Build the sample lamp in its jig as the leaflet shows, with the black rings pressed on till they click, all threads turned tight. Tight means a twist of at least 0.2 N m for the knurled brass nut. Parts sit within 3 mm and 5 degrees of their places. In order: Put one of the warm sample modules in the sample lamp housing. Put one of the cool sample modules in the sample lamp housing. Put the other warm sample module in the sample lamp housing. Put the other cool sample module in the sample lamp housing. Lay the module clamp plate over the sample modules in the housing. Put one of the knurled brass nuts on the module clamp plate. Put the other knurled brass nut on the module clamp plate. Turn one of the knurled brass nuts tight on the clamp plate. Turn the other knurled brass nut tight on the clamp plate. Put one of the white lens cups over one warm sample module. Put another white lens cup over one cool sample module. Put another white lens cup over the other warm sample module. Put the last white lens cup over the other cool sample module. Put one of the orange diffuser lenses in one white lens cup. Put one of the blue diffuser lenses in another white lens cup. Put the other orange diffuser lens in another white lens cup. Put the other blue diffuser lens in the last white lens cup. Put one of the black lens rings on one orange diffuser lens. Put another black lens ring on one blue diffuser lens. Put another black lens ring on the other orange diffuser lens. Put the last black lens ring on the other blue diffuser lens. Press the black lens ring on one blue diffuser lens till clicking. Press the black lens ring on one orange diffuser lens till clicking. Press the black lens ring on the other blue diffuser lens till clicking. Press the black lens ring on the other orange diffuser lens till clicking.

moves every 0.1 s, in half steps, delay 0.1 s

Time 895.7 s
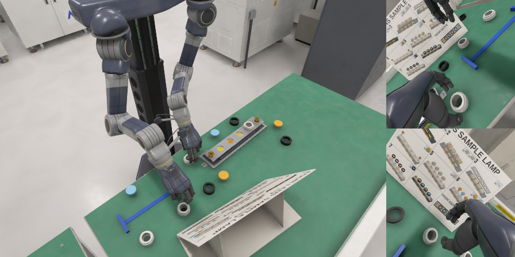C546 R483694361500600500567500426038t514520624i524573625m507573626r490540566l479539560e418677430 L487716419500600500454500589059t515490624i523416625m506416625r490459566l479461560e480678520

L500526504t500494500l500500499
L500518504t500498500i500502500l501500500
L500510502t500492499i500504499m500504499r500500499l500500499
Lt499501500i501500500m501500500r500501500l500500501
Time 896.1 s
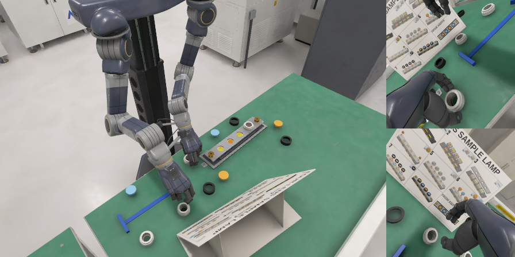C546 R484694361500600500567500426038t514520624i524573625m507573626r490540566l479539560e417677430 L487722419500600500454500589053t516487624i523419625m506419625r490459566l479461559e481679521

Li500499500m500499500
Lt500497500i500504500m500504500r500500501
Li500505500
Lt500495500i500505500m500505500l500500499
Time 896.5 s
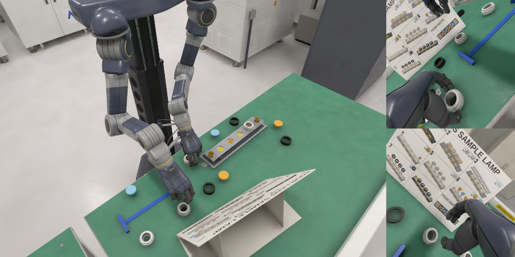C546 R484694361500600500567500426038t514520624i524573625m507573626r490540566l479539560e417677430 L487722419500600500454500589045t515483624i524423625m506423625r490460566l479461560e481679521

Lt500501500i500501500m500505500
Lt500496500i500502500m500502500r500500499
Lt501487498i499505499m500504499r500500497l501500498
Lt501478496i499509499m500507498l501500497
Lt501478495i499510498m500509497r500500497
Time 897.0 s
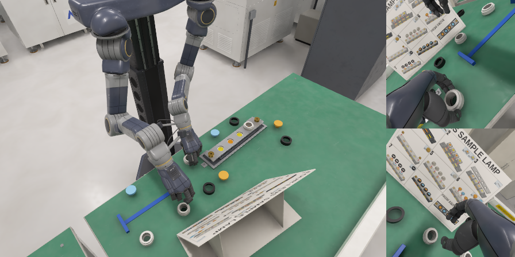C546 R484694361500600500567500426038t514520624i524573625m507573626r490540566l479539560e417677430 L487722419500600500454500589042t515481624i524424625m506424625r490460564l479461558e481679521

Lt501478495i499512498m500511497r500500497l501500497
Lr500500497
Lr500500497l500500498
Lt502479495r500500497l500500498
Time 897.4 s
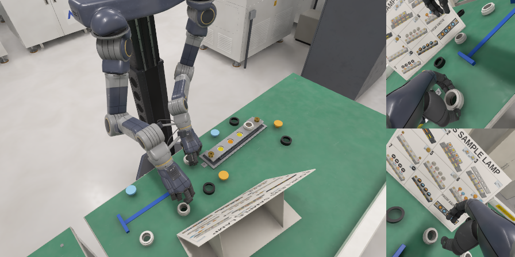C546 R484694361500600500567500426038t514520624i524573625m507573626r490540566l479539560e417677430 L487722419500600500454500589041t515481624i524424625m506425625r491460561l479461555e481679521

hold
L500494502r499499497l500499498
L500476502
L502456506e500500496
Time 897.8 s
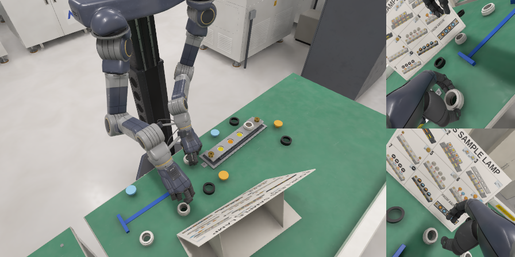C546 R484694361500600500567500426038t514520624i524573625m507573626r490540566l479539560e417677430 L487720419500600500454500589041t515481624i524424625m506425625r490459557l479460552e480678521

L516446518r500499499l500499499
L535448533
L557466550
L578486564r500498499l500499499
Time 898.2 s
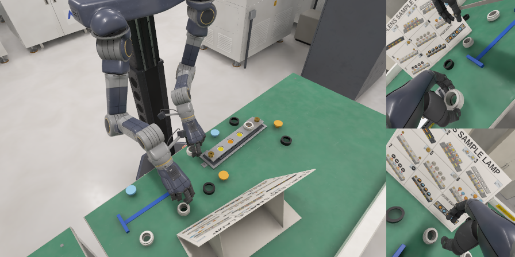C546 R483694361500600500567500426038t514520624i524573625m507573626r490540566l479539560e417677430 L495710426500600500454500589041t515481624i524424625m506425625r490459557l478459551e486681525

L588496564
L592498557
L594500553500500502500e615494551
L595500549e598484553
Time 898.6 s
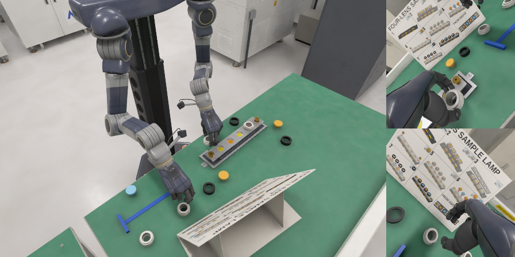C546 R484694361500600500567500426038t514520624i524573625m507573626r490540566l479539560e417677430 L515709438500600500455500589041t515481624i524424625m506425625r490457556l478458551e512682537

L597502547e577478552
L597500543e561474550
L591502541e545474547
L581506538e535476541
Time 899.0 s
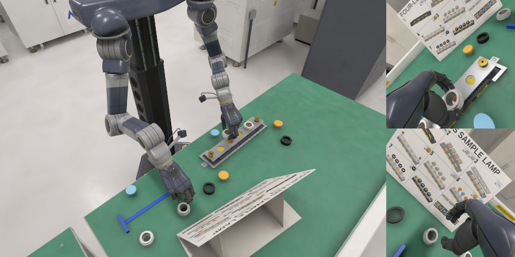C546 R484694361500600500567500426038t514520624i524573625m507573626r490540566l479539560e417677430 L536710448499600500455500589041t515481624i524424625m506425625r490457556l478458551e526676548

L563512528e525482531
L545514521e515488522
L522510511
hold
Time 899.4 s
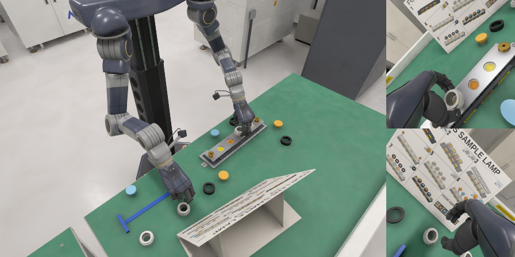C546 R484694361500600500567500426038t514520624i524573625m507573626r490540566l479539560e417677430 L547712452499600500455500589041t515481624i524424625m506425625r490457556l478458551e530673553

hold
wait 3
L498500500
hold
hold
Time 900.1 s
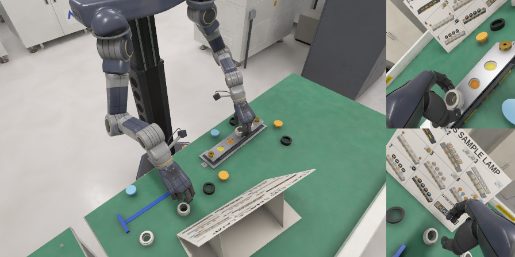C546 R484694361500600500567500426038t514520624i524573625m507573626r490540566l479539560e417677430 L546712452499600500454500589041t515481624i524424625m506425625r490457556l478458551e530673553

L498498502
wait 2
L500502504t503479495m499511497
L502506506500500498500
L502508506
L500508504
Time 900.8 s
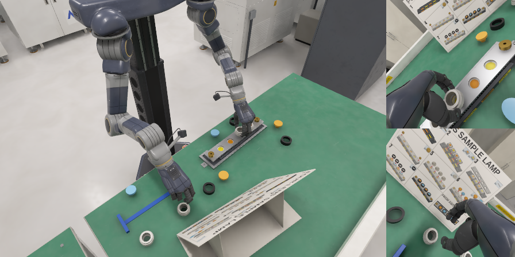C546 R484694361500600500567500426038t514520624i524573625m507573626r490540566l479539560e417677430 L547713453500600500455500589041t516481624i524424625m506425625r490457556l478458551e530673554

L496506500
L494504498
L492502498
L492502498
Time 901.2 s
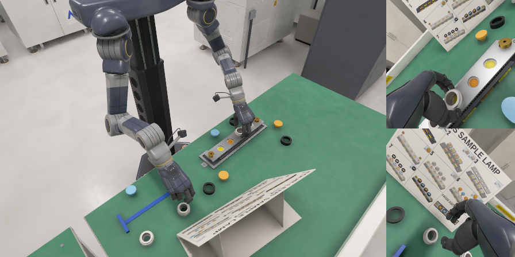C546 R484694361500600500567500426038t514520624i524573625m507573626r490540566l479539560e417677430 L546714452500600500454500589041t517481624i524424625m506425625r490457556l478458551e530673554

L496500500
L500500502
L502504504
L502506504t501478495
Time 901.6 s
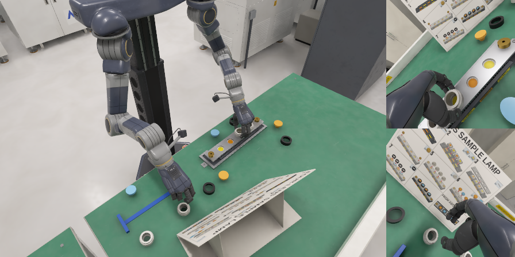C546 R484694361500600500567500426038t514520624i524573625m507573626r490540566l479539560e417677430 L546715452500600500454500589041t516481624i524425625m506425625r490457556l478458551e530673554

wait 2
Lt500489498i499506499m500505499
Lt501500500i500501500m500501500
Lt500502500i500499500m500499500
Lt500502500i500497500m500497500
Lt500503500i500496500m500496500
